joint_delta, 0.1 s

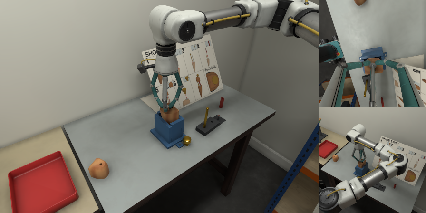R joints 105 38 -95 117 97 -89 125, 538 -93 151, 0 -2 -100, 70 -72 1, 17, tips 0 -14 199, 13 8 199, -13 8 199. Torso joints 277. Base. Camera 112 298 577, 61 -52 -59, -65 -76 -1

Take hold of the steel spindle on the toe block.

R511497488500505508856485t500506498i490497497m509494497 B500500500
